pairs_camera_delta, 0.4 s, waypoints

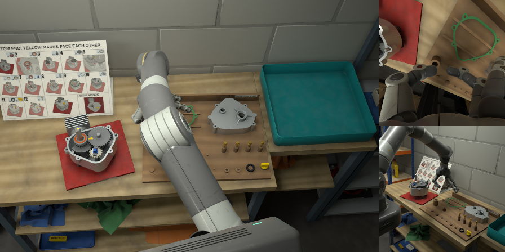R -126 -23 1554, -6 58 82, 84 -41 35, 19, tips 0 -22 158, 30 122 159, 0 20 160, -30 124 157. Base. Camera 1441, 4 -54 -84

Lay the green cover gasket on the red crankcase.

position x=+64 y=-17 z=+15 rotation rx=-0.7 ry=+18.9 rz=+29.7 grip=+1 thumb thumb_x=+0 thumb_y=-1 thumb_z=+0 index index_x=+0 index_y=+3 index_z=-3 middle middle_x=+0 middle_y=+0 middle_z=+0 ring ring_x=+0 ring_y=+0 ring_z=+0
